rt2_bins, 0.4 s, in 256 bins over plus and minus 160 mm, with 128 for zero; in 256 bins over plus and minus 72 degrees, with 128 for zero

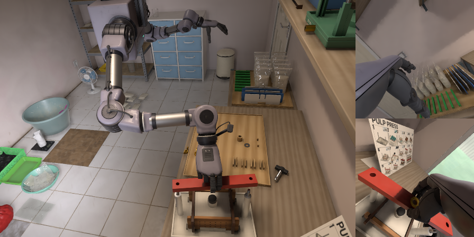R 393 -662 222, 0 1 -100, 7 -100 -1, 32, tips 15 24 124, 23 70 125, 5 70 125, -12 43 56, -28 40 51. L 499 380 347, 43 0 -90, -90 0 -43, 96, tips 15 12 123, 26 -105 124, 5 -106 125, -16 -106 122, -40 -102 103. Base. Camera 347 -1158 872, -8 79 -61, 100 4 -8

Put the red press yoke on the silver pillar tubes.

0 126 113 120 128 128 121 211 128 128 128 128 128 128 128 128 128 128 128 128 128 128 128 128 128 128 128 128 128 0 128 128 128 128 128 128 128 128 128 128 128 128 128 128 128 128 128 128
